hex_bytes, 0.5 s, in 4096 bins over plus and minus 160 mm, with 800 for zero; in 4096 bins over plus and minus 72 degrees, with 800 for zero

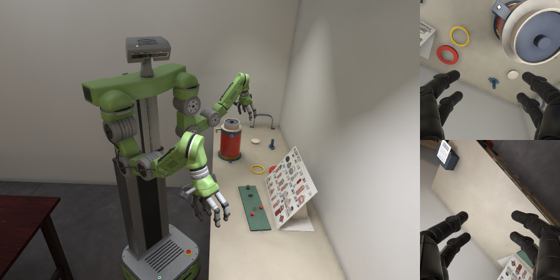R 25 659 647, 29 91 -28, -64 41 66, 64, tips 19 -40 146, 18 40 146, -18 40 146, -18 -40 146. L 264 728 1638, 23 96 14, -51 0 86, 93, tips 19 56 147, 18 -53 147, -18 -52 147, -18 52 147. Base. Camera 1086, 1 49 87, 100 -2 0

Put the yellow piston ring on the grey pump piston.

8008008008008008007DB8008008008008008008008008008008008008C6491C6880A8A583E86F80075C7CD8008E47328008ED73380070C731800800800
